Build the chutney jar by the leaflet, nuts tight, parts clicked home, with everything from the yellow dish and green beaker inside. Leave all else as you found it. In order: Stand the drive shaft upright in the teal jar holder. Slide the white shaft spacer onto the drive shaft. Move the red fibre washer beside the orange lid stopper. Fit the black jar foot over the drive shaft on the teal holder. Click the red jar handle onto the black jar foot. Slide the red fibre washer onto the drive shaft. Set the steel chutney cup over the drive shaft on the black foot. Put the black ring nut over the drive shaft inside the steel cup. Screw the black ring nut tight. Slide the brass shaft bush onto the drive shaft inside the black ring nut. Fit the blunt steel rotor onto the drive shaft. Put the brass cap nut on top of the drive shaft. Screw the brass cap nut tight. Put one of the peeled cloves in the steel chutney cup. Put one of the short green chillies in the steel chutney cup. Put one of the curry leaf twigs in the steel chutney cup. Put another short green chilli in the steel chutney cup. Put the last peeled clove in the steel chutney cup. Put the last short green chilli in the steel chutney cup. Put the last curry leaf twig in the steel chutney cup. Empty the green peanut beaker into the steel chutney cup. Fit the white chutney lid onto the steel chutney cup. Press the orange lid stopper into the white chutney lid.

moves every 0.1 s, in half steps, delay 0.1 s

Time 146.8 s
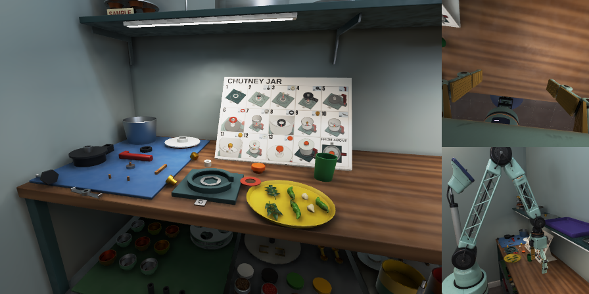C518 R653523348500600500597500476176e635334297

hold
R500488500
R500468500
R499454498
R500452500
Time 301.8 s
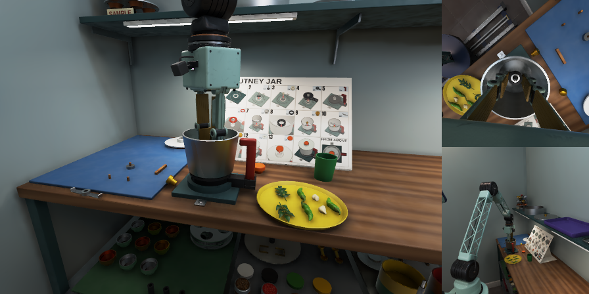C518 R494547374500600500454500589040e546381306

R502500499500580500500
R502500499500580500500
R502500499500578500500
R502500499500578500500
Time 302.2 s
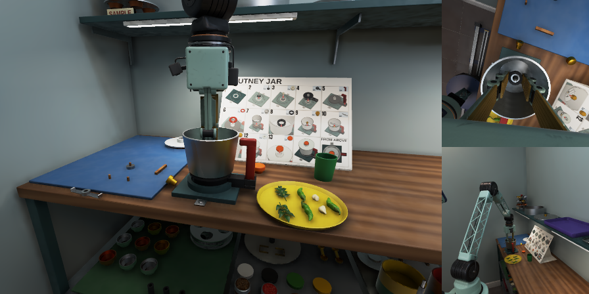C518 R494547374500600500513500599040e546381306

R502500499500580500500
R502502499500580500500
R502502499500578500500
R502502499500578500500
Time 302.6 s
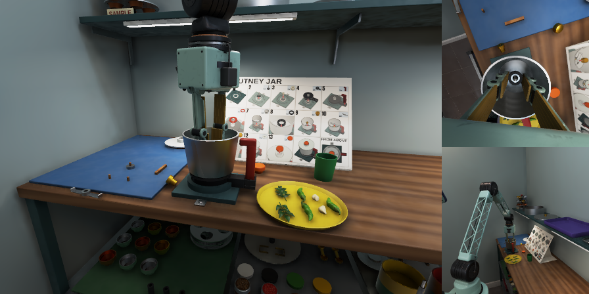C518 R494547374500600500567500574040e546381306

R502502499500580500500
R502502499500580500500
R502502499500580500500
R502502499500580500500
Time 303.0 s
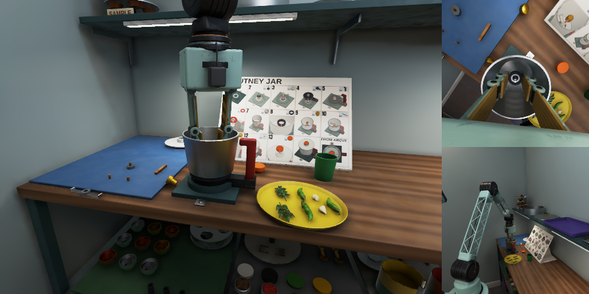C518 R494547374500600500597500524040e546381306

R502502499500582500500
R500502500500582500500
R500502500500580500500
R500502500500578500500
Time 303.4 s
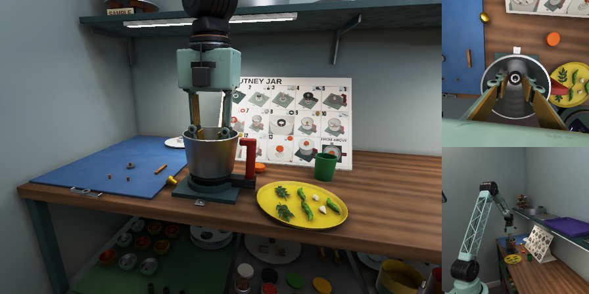C518 R494547374500600500593500463040e546381306

R500502500500580500500
R500502500500580500500
R500502500501578502500
R500502500501578502500
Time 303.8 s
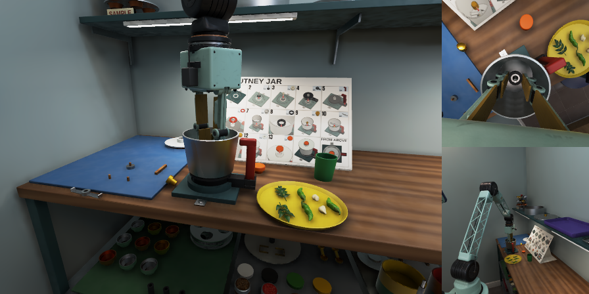C518 R494547374500600500555500417040e546381306

R500502500500580500500
R500502500500580500500
R500502500501580502500
R500502500501578502500
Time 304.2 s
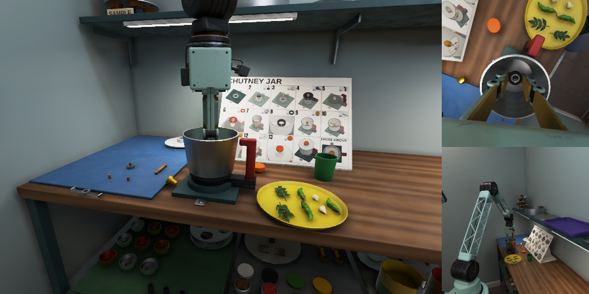C518 R494547374500600500498500400040e546381306

R500502500500578500500
R500502500500578500500
R500502500500570500500
R500502500500540500500
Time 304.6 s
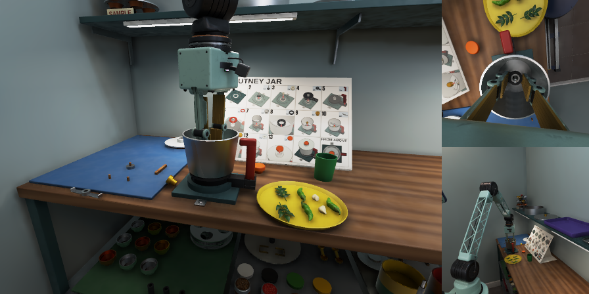C518 R494547374500600500443500418040e546381306

hold
hold
R500502500500500500510
R500502500500500500506
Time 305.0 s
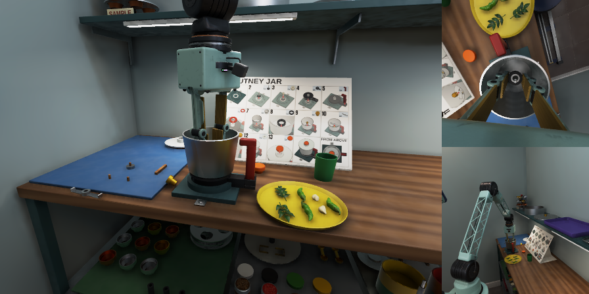C518 R494547374500600500434500425040e546381306

hold
hold
R500498500500498500500
R500500500500474500500
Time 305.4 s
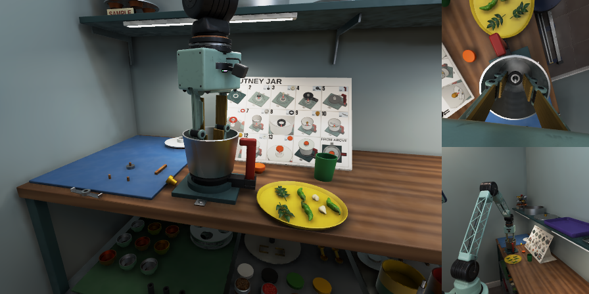C518 R495548374500600500434500425046e546381306

R500500500500444500500
R500500500500426500500
R500500500500420500500
R500500500500420500500
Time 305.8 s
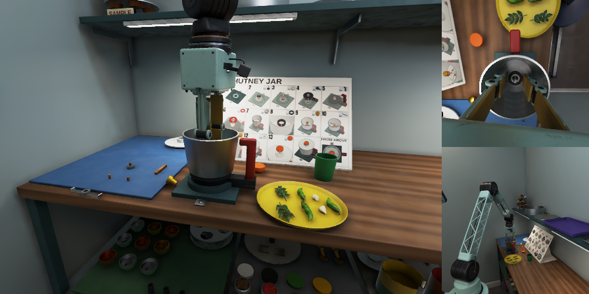C518 R495548374500600500471500404046e546381306

R500500500500420500500
R500500500500422500500
R500500500500422500500
R500500500500420500500
